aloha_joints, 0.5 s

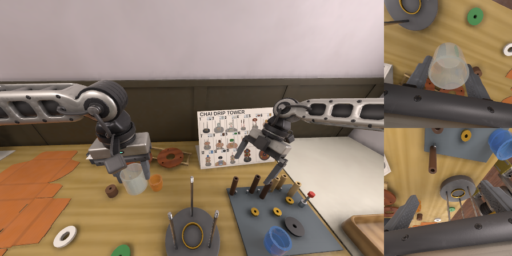R joints 107 31 -120 83 -46 72 -95, 455 -114 204, -28 31 -91, -74 -67 0, 110. L joints 113 63 -102 135 -76 89 -88, 306 215 259, 0 0 -100, -37 93 0, 55. Torso joints 457. Base. Camera 127 19 551, 82 18 -54, 21 -98 0
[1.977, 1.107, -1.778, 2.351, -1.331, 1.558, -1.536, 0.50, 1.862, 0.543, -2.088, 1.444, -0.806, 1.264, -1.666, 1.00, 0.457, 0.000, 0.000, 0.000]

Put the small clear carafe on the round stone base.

[2.054, 0.741, -1.657, 2.261, -1.137, 1.527, -1.338, 0.43, 1.863, 0.543, -2.087, 1.444, -0.805, 1.265, -1.666, 1.00, 0.457, 0.000, 0.000, 0.000]
